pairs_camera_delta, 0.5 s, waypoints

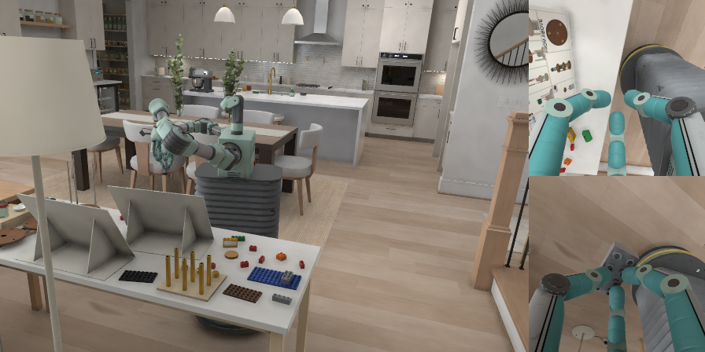R -630 -62 2608, -5 95 29, 97 12 -23, 15, tips 0 -16 145, 13 7 145, -13 7 145. L -494 -86 1948, -4 95 30, -39 -29 87, 18, tips 0 18 146, 14 -8 146, -15 -9 145. Base. Camera 833, 5 -95 -29

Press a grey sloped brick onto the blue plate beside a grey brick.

R: position x=+0 y=+0 z=+0 rotation rx=+0.1 ry=+0.0 rz=+0.0 grip=-14 thumb thumb_x=+0 thumb_y=+5 thumb_z=-2 index index_x=-6 index_y=-3 index_z=-3 middle middle_x=+6 middle_y=-3 middle_z=-3 | L: position x=-76 y=+78 z=-14 rotation rx=+1.8 ry=-49.0 rz=-15.1 grip=-10 thumb thumb_x=+0 thumb_y=-1 thumb_z=+1 index index_x=-1 index_y=+1 index_z=+0 middle middle_x=+2 middle_y=+1 middle_z=+0 | base forward=+0 left=+0 turn_left=+0.0
